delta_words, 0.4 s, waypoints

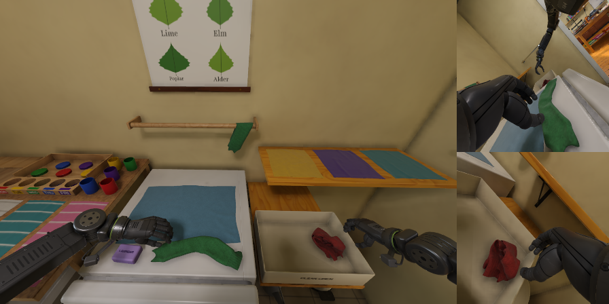R 438 534 300, -3 98 18, -18 -18 97, 36, tips 13 15 105, 18 63 105, 3 64 106, -11 64 102, -23 66 92. L -203 491 259, 54 84 5, -83 55 -8, 28, tips 13 -19 104, 17 -60 105, 3 -60 105, -10 -60 103, -23 -62 92. Base. Head 0 32. Camera 667, 0 52 85, 100 0 0

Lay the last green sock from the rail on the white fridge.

R right 0 tipaway 0 open 1t500500500i500499500m500500500r500501500l500500500 L right 0 tipaway 0 open 1t500500500i500499500m500500500r500500500l500500500 B500482501
